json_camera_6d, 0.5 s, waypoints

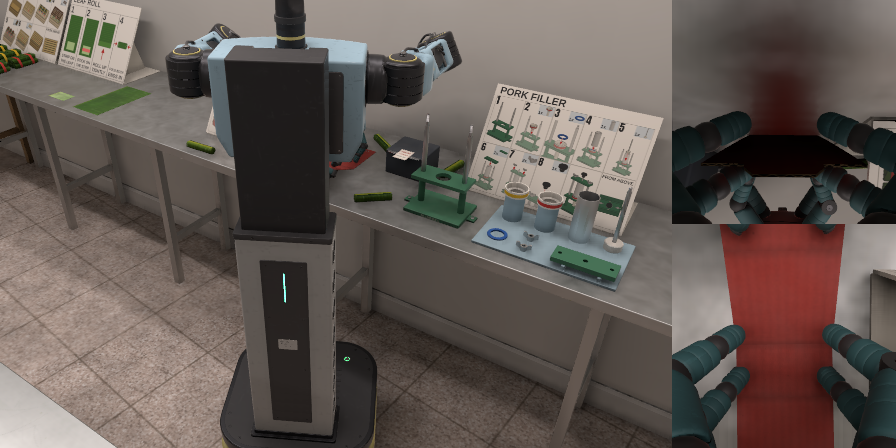R 22 -207 1816, -25 95 18, -83 -31 46, 54, tips 19 -35 131, 19 35 131, -19 34 131, -19 -36 132. L -33 -158 1749, 35 34 87, -84 -30 46, 39, tips 19 28 112, 19 -28 112, -19 -28 112, -19 28 112. Base. Camera 1639, 0 -83 -55
{"right": {"position": [0.022, -0.207, 1.816], "rotation": [-0.495, 0.041, -0.868, -0.833, -0.305, 0.461], "gripper": 0.054, "thumb": [0.019, -0.035, 0.131], "index": [0.019, 0.035, 0.131], "middle": [-0.019, 0.034, 0.131], "ring": [-0.019, -0.036, 0.132]}, "left": {"position": [-0.033, -0.158, 1.749], "rotation": [-0.419, 0.890, -0.181, -0.836, -0.300, 0.460], "gripper": 0.039, "thumb": [0.019, 0.028, 0.112], "index": [0.019, -0.028, 0.112], "middle": [-0.019, -0.028, 0.112], "ring": [-0.019, 0.028, 0.112]}, "base": [0.000, 0.000, 0.000]}

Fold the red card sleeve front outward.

{"right": {"position": [0.000, -0.184, 1.792], "rotation": [-0.469, -0.055, -0.881, -0.833, -0.304, 0.462], "gripper": 0.055, "thumb": [0.019, -0.035, 0.131], "index": [0.019, 0.036, 0.131], "middle": [-0.019, 0.035, 0.131], "ring": [-0.019, -0.036, 0.131]}, "left": {"position": [-0.035, -0.150, 1.751], "rotation": [-0.426, 0.883, -0.197, -0.836, -0.301, 0.460], "gripper": 0.039, "thumb": [0.019, 0.028, 0.112], "index": [0.019, -0.028, 0.112], "middle": [-0.019, -0.028, 0.112], "ring": [-0.019, 0.028, 0.112]}, "base": [0.000, 0.000, 0.000]}
